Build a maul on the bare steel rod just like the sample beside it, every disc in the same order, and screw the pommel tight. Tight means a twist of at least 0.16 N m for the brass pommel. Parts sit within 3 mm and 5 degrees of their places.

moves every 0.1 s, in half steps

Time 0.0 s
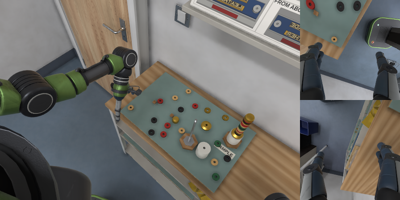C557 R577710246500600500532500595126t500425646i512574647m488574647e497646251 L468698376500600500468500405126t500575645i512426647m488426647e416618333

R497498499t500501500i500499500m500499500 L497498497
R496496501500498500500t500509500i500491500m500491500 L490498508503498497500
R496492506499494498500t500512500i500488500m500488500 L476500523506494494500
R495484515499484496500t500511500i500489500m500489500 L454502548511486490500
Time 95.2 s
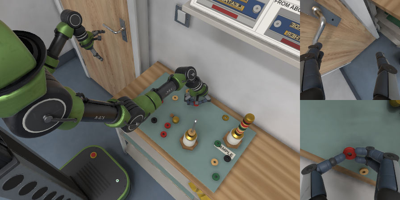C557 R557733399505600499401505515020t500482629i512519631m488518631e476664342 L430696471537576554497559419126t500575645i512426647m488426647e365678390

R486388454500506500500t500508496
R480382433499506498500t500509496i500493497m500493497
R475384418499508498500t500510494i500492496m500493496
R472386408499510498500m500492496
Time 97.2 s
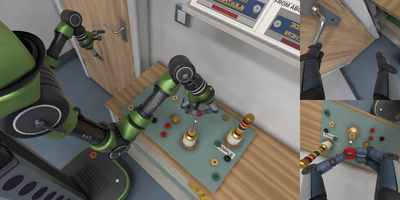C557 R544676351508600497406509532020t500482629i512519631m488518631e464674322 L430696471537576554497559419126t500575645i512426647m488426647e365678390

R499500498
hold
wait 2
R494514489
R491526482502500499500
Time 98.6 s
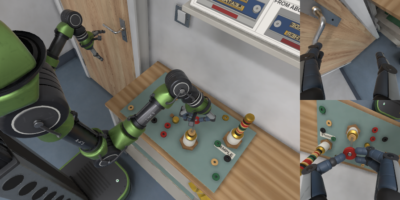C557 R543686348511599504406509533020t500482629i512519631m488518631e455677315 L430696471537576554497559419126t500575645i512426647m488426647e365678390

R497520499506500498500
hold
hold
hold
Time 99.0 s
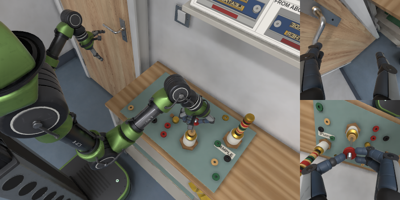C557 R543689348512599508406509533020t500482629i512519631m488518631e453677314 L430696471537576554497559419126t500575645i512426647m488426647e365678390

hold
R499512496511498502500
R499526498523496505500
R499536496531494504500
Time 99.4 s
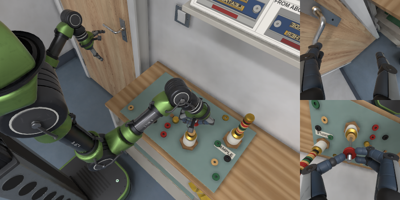C557 R543691348511598515405505532020t500482629i512519630m488518631e452678313 L430696471537576554497559419126t500575645i512426647m488426647e365678390

R499536496530496500500
R499536496529498498500t500508496i500494499m500495498
R499538496528498496500
R498550494535496496500
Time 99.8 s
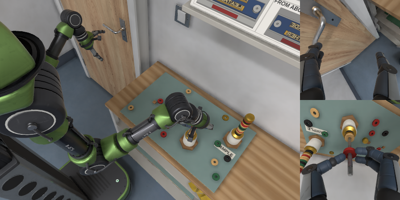C557 R543697348510595529405501531020t500482628i512519631m488518631e447678309 L430696471537576554497559419126t500575645i512426647m488426647e365678390

R498562494541496496500i500494498
R499564496533498497500t500508495i500493497m500494497
R497560497t500509495m500493497
R497548499t500510494i500491496m500491496
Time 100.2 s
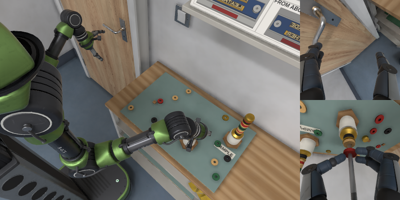C557 R543707348511588547404497529020t500482628i512520631m488519631e439679307 L430696470537576554497559419126t500575645i512426647m488426647e365678390

R497536499t500508496i500493497m500493497
R497524499t500503499i500497499m500498499
R497514499t500499500i500501500m500501500
Rt500497500i500502500m500502500
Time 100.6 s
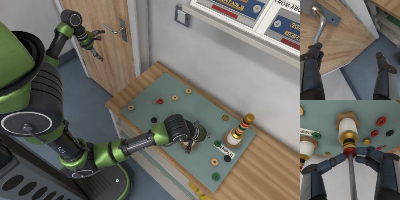C557 R543710348511588547404497529020t500482628i512520631m488519631e438679306 L430696471537576554497559419126t500575645i512426647m488426647e365678390

Rt500496500i500504500m500504500
Rt500495501i500505500m500505500
Rt500492502i500505500m500506500
Rm500504499
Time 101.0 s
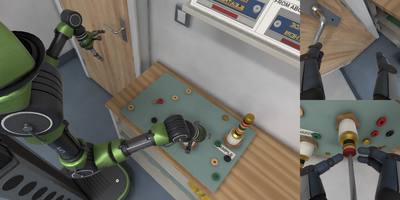C557 R543711348511588547404496529032t500475629i512525631m488525631e438679306 L430696471537576554497559419126t500575645i512426647m488426647e365678390

Rt500496501i500502499
R496494495i500500499
R494486489
R485480482499504498500
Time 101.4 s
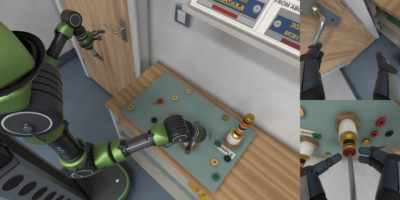C557 R543710347511588547405497529036t500473629i512526631m488526631e438679306 L430696471537576554497559419126t500575645i512426647m488426647e365678390

R472478476497510497500
R457486479492518494500
R444494492489522493500
R433504515487524494500
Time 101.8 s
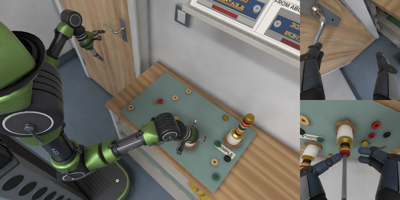C557 R537708345517589543407500537036t500473629i512526631m488526631e430678304 L430696471537576554497559419126t500575645i512426647m488426647e365678390

R424512544485524495500
R426516571482520496500
R438522594478514499500
R460522610477506502500
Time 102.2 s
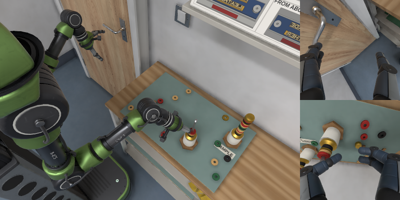C557 R525711356524592529413507548036t500473629i512526631m488526631e426677298 L430696471537576554497559419126t500575645i512426647m488426647e365678390

R482526623477500506500
R499526630478494510500
R511526632479490514500
R517526632479488514500
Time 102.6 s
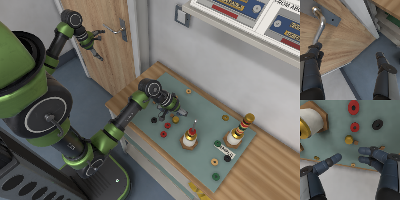C557 R524715374520596519411509545036t500473629i512526631m488526631e441679308 L430696471537576554497559419126t500575645i512426647m488426647e365678390

R521526631478488514500
R525526629479488514500
R527528629479488514500
R526532620481488513500
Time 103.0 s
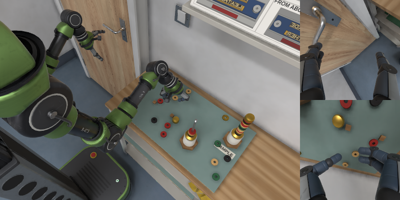C557 R528721398510599506407507537036t500473629i512526631m488526631e455675328 L430696471537576554497559419126t500575645i512426647m488426647e365678390

R524538608483490512500
R518540585486492509500
R511542555
R504538528496496501500
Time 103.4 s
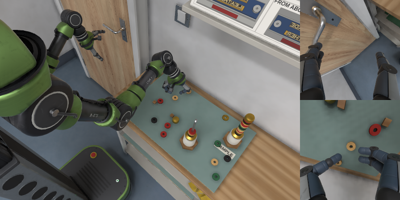C557 R531727411505600498406505533036t500473629i512526631m488526631e464667345 L430696471537576554497559419126t500575645i512426647m488426647e365678390

R501530510500498500500
R501518502
R500510500
hold
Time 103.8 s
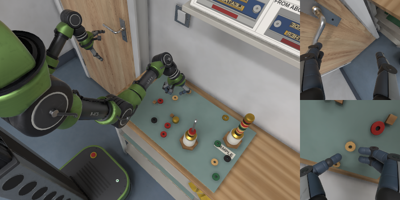C557 R531731413505600498405505532036t500473629i512526631m488526631e465666347 L430696471537576554497559419126t500575645i512426647m488426647e365678390

R499502498
hold
hold
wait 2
R499516496
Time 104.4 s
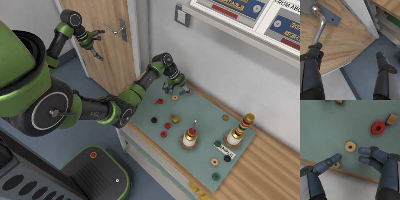C557 R531732413505600498405505532036t500473629i512526631m488526631e465666347 L430696471537576554497559419126t500575645i512426647m488426647e365678390

R499532496
R499544496
R499544498t500504500i500496500m500496500
R499536498t500505500i500495500m500495500
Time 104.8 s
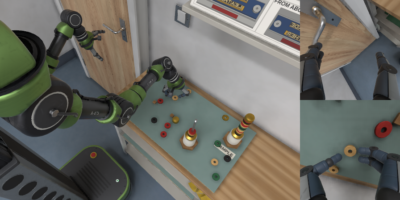C557 R531738413505600498405505532034t500474629i512525630m488525631e466665348 L430696471537576554497559419126t500575645i512426647m488426647e365678390

R497528499t500505500i500495500m500495500
R499516498t500505500i500495500m500495500
Rt500505500i500495500m500495500
Rt500499500i500495500m500495500
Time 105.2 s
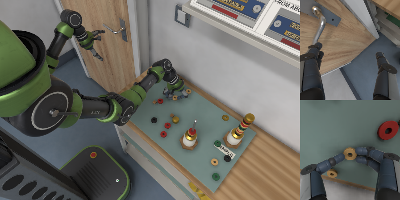C557 R531741413505600498405505532022t500480629i512519631m488519631e467664349 L430696471537576554497559419126t500575645i512426647m488426647e365678390

Rt500501500i500499500m500499500
Rt500504498i500497498m500498498
Ri500499499
Ri500497498m500497498
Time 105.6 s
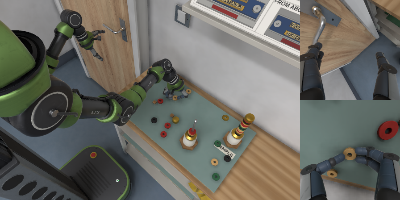C557 R531741413505600498405506532020t500482628i512519631m488519630e467664349 L430696471537576554497559419126t500575645i512426647m488426647e365678390

Rt500504499m500497499
Rm500496499
R497498499t500504499i500496499
R497492499
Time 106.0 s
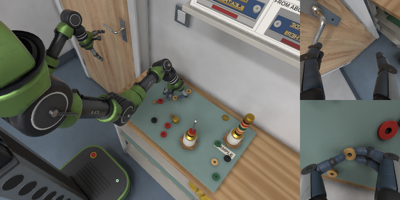C557 R531741413505600498405506532020t500481629i512519631m488518630e467664349 L430696471537576554497559419126t500575645i512426647m488426647e365678390

R497480499t500506497i500495498m500495498
R499462498
R501442496t500507496i500494497m500494497
R500424489
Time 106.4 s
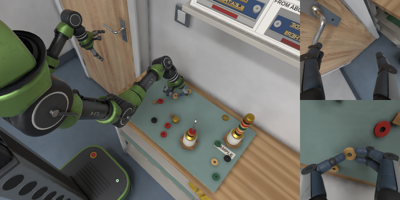C557 R531735413505600499405505532020t500481629i512518631m488518630e466665347 L430696471537576554497559419126t500575645i512426647m488426647e365678390

R503410471t500508496i500493497
R507398449
R512394426t500510495m500493497
R517396411
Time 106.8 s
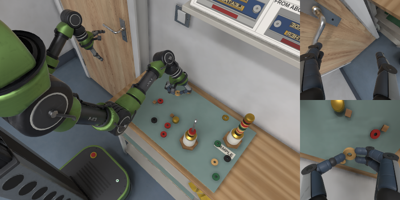C557 R532721407505600499405506532020t500481629i512518631m488518630e464669341 L430696471537576554497559419126t500575645i512426647m488426647e365678390

R518400400497500499500
R520404395
R519406391
R521408391499500498500
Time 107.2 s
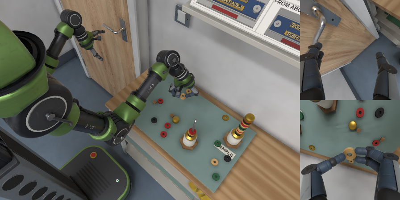C557 R536703388506600498405506532020t500482629i512519631m488518631e462672333 L430696471537576554497559419126t500575645i512426647m488426647e365678390

R520408389
R520410389497500499500
R520410389497500499500
R518412390497500499500
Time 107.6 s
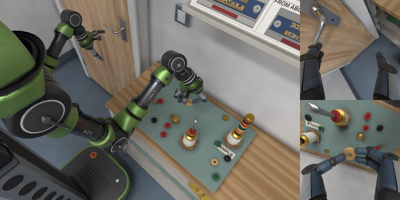C557 R540688370507600498405507532020t500482629i512519631m488518631e462674327 L430696471537576554497559419126t500575645i512426647m488426647e365678390

R517416392
R517422398497500499500
R515438416
R510460439
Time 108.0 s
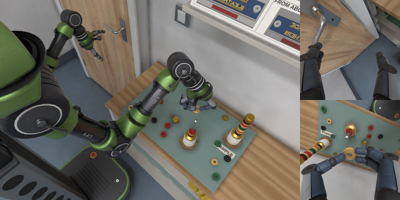C557 R543676354508600498406508532020t500482629i512519631m488518631e464674323 L430696471537576554497559419126t500575645i512426647m488426647e365678390

R506482462499500498500
R502500480
R499508492
hold
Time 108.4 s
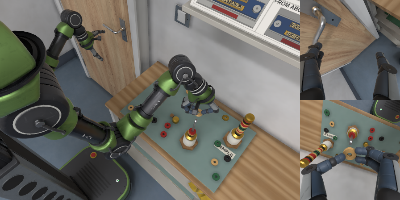C557 R544676351508600498406509532020t500482629i512519631m488518631e464674322 L430696471537576554497559419126t500575645i512426647m488426647e365678390

R499506498
hold
hold
R497500499
hold
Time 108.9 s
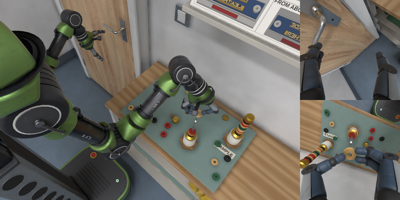C557 R544677351508600498406509532020t500482629i512519631m488518631e464674321 L430696471537576554497559419126t500575645i512426647m488426647e365678390

hold
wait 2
R494514489
R491526482498500501500
R491534480
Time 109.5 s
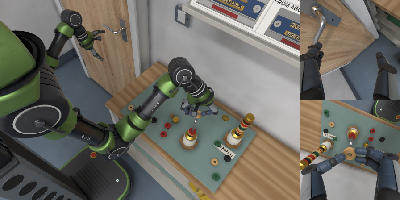C557 R543678350508600497406509532020t500482629i512519631m488518631e462675320 L430696471537576554497559419126t500575645i512426647m488426647e365678390

R493530487
R498524494
R499522496502500499500
R499520496513500495500
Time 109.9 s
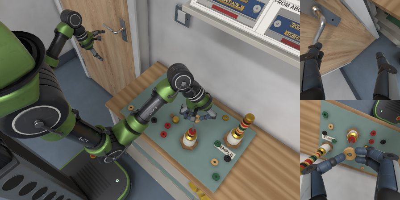C557 R543683348508600497406509532020t500482629i512519631m488518631e459676318 L430696471537576554497559419126t500575645i512426647m488426647e365678390

R498522494523500492500
R496526495521500493500
R495528498
R496520499
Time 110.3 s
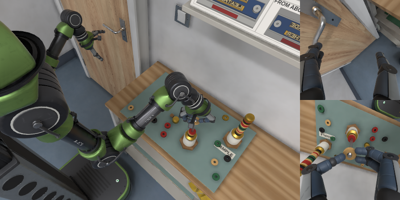C557 R543687348511599507406508533020t500482629i512519631m488518631e454677314 L430696470537576554497559419126t500575645i512426647m488426647e365678390

hold
hold
Rt500510494i500492497m500492497
hold
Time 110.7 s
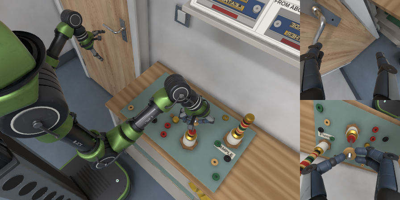C557 R543689348511599507406508533020t500482629i512519631m488518631e453677314 L430696471537576554497559419126t500575645i512426647m488426647e365678390

hold
R499512498513498500500
R499526498522496503500
R499536496530496502500
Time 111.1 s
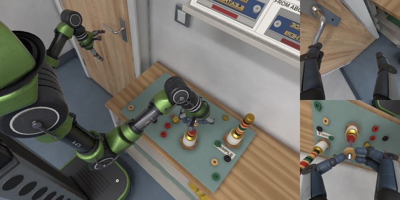C557 R543690348511599510406508532020t500482628i512519631m488518631e452678313 L430696471537576554497559419126t500575645i512426647m488426647e365678390

R499536496530496502500
R499536496529498498500
R499538496529498498500
R499550496535498496500
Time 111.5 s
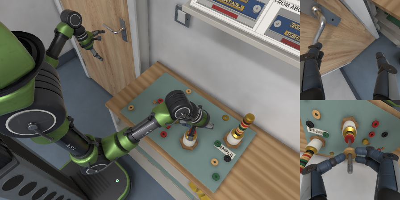C557 R543696348510595529405501531020t500482628i512519631m488519631e447678309 L430696470537576554497559419126t500575645i512426647m488426647e365678390

R498560494541496496500
R497558497533498497500
R497550497m500491494
R497540499
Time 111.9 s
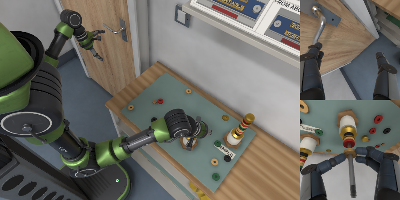C557 R543704348511588546404497529020t500482627i512519631m488519632e440679307 L430696470537576554497559419126t500575645i512426647m488426647e365678390

R497534499t500507497i500493497m500493495
R497526499t500502500i500497500m500497499
Rt500499500i500500501m500501500
R496514499t500498500i500502500m500502500
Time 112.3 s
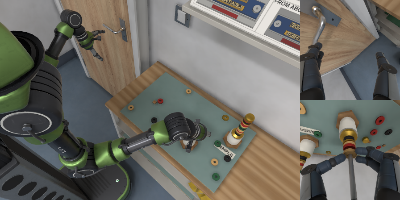C557 R543707348511588546404497529020t500482627i512519631m488519632e439679306 L430696471537576554497559419126t500575645i512426647m488426647e365678390

Rt500496500i500504500m500504500
Rt500493501i500507500m500508500
Rt500493502i500505500m500506500
Rm500503499
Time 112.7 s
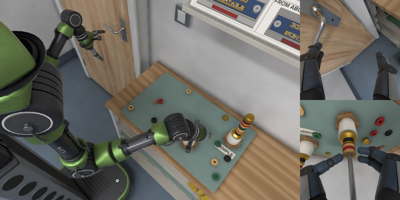C557 R543709348511588546404496529032t500476628i512525631m488526632e438679306 L430696471537576554497559419126t500575645i512426647m488426647e365678390

hold
R498494494
R493486487
R480480480498500501500
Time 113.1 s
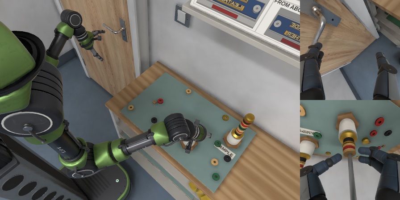C557 R542708347511588546404496529035t500474629i512526631m488526631e438679306 L430696471537576554497559419126t500575645i512426647m488426647e365678390

R462480471494500500500
R444486475488500502500
R428498489484500502500
R415508518482500504500
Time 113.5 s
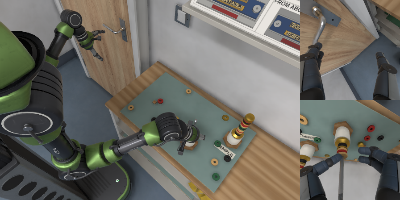C557 R533706344510591540405498530035t500474629i512526631m488526631e432678305 L430696471537576554497559419126t500575645i512426647m488426647e365678390

R404516547480498503500
R396520571480498503500
R394524584478496504500
R392526591480496503500
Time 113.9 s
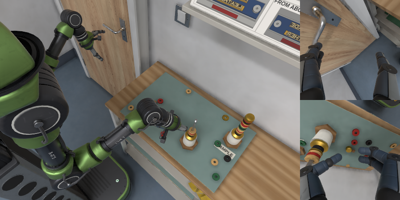C557 R519709353509595530404500529035t500474629i512526631m488526631e425677298 L430696471537576554497559419126t500575645i512426647m488426647e365678390

R395528593480496503500
R396530594480498503500
R396528596480498503500
R397530598480498505500
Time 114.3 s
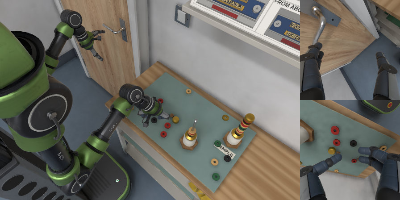C557 R501714368508598519404502528035t500474629i512526631m488526631e431677294 L430696471537576554497559419126t500575645i512426647m488426647e365678390

R397530598482496504500
R399532598482496504500
R399534598482496504500
R403536596482498504500
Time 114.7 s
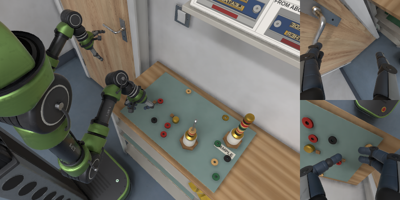C557 R483720386507600507403505525035t500474629i512526631m488526631e439678302 L430696471537576554497559419126t500575645i512426647m488426647e365678390

R409540590482498504500
R426544573486498503500
R449546548491498503500
R473542525
